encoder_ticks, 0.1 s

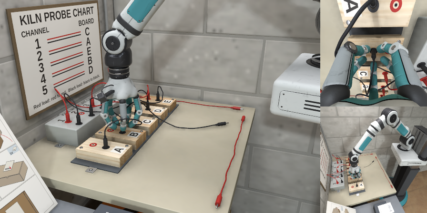R joints -21 45 95 0 40 65, 594 203 67, 0 0 -100, 73 -69 1, 35, tips 0 -25 147, 24 -8 147, 15 21 147, -15 21 147, -25 -8 147. Torso joints 767. Base. Camera 34 858 468, 50 -78 -38, -84 -54 0
1810,2563,3126,2043,2499,2782,35,0,-25,147,24,-8,147,15,21,147,-15,21,147,-25,-8,147,767,0,0,2048

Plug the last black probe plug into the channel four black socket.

1812,2517,3134,2051,2540,2774,34,0,-25,147,24,-8,147,15,21,147,-15,20,147,-25,-8,147,767,0,0,2048
